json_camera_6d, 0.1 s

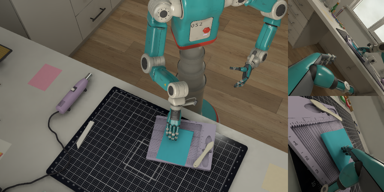R 126 119 1264, 4 52 85, -17 85 -50, 63, tips 11 -25 69, 14 88 70, 3 88 71, -8 88 68, -20 82 55. L 384 -84 1390, -98 18 -12, -21 -94 26, 63, tips 10 8 81, 14 -69 82, 3 -70 83, -8 -70 80, -19 -69 68. Camera 1870, -8 -58 -81
{"right": {"position": [0.126, 0.119, 1.264], "rotation": [0.985, 0.122, -0.125, -0.169, 0.847, -0.505], "gripper": 0.063, "thumb": [0.011, -0.025, 0.069], "index": [0.014, 0.088, 0.070], "middle": [0.003, 0.088, 0.071], "ring": [-0.008, 0.088, 0.068], "little": [-0.020, 0.082, 0.055]}, "left": {"position": [0.384, -0.084, 1.390], "rotation": [0.067, -0.280, -0.958, -0.210, -0.942, 0.261], "gripper": 0.063, "thumb": [0.010, 0.008, 0.081], "index": [0.014, -0.069, 0.082], "middle": [0.003, -0.070, 0.083], "ring": [-0.008, -0.070, 0.080], "little": [-0.019, -0.069, 0.068]}}

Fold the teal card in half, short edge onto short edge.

{"right": {"position": [0.126, 0.118, 1.262], "rotation": [0.982, 0.137, -0.134, -0.186, 0.848, -0.497], "gripper": 0.063, "thumb": [0.010, -0.025, 0.069], "index": [0.015, 0.087, 0.071], "middle": [0.002, 0.088, 0.070], "ring": [-0.008, 0.088, 0.068], "little": [-0.020, 0.083, 0.054]}, "left": {"position": [0.384, -0.084, 1.390], "rotation": [0.067, -0.281, -0.957, -0.210, -0.942, 0.262], "gripper": 0.063, "thumb": [0.010, 0.008, 0.081], "index": [0.014, -0.069, 0.082], "middle": [0.003, -0.070, 0.083], "ring": [-0.008, -0.070, 0.080], "little": [-0.019, -0.069, 0.068]}}
